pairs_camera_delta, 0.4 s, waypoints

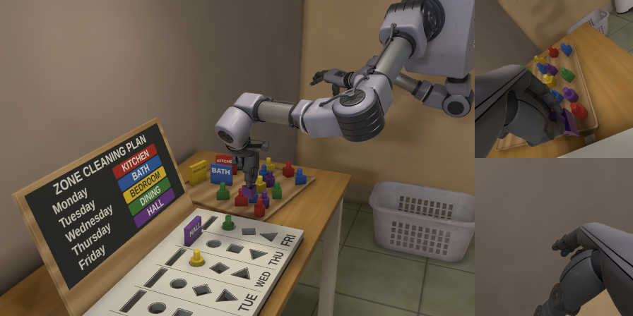R 343 -261 2038, -19 43 88, -69 -70 19, 96, tips 15 -12 123, 26 105 124, 5 106 125, -16 106 122, -40 102 103. L 35 64 1437, 1 92 40, -28 38 -88, 8, tips 15 -36 124, 22 -60 125, 5 -58 125, -12 -43 56, -28 -40 51. Base. Camera 745, 0 -92 -38

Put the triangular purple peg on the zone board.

R: position x=+0 y=+0 z=+0 rotation rx=+0.1 ry=+0.1 rz=+0.0 | L: position x=+9 y=+76 z=-147 rotation rx=+0.8 ry=+25.4 rz=+9.2 grip=-8 thumb thumb_x=+2 thumb_y=-19 thumb_z=-7 index index_x=-1 index_y=+9 index_z=-3 middle middle_x=+0 middle_y=+10 middle_z=-4 ring ring_x=+0 ring_y=+0 ring_z=+0 little little_x=+0 little_y=+0 little_z=+0 | base forward=+0 left=+0 turn_left=+0.0
